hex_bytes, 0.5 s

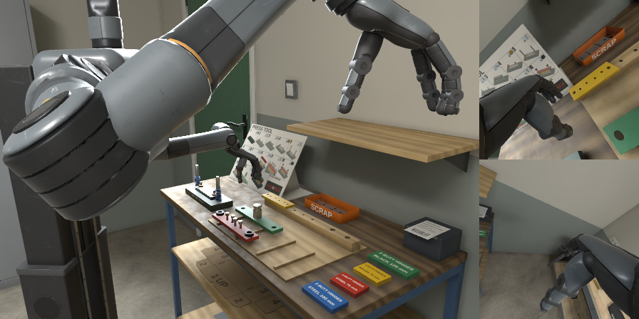R 198 62 483, 0 100 0, 100 0 -9, 96, tips 17 -13 122, 29 106 123, 6 107 125, -18 107 121. L 24 466 1404, 0 100 0, -86 0 -51, 60, tips 17 -8 124, 27 -85 125, 6 -85 125, -16 -85 121. Base. Camera 590, -1 27 96, 100 3 0

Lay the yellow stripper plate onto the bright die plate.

800800800800800800000800800800800800800800800800800800800C3052BA2A7F67FE7E25F9800800800800800800800800800800800800800800800
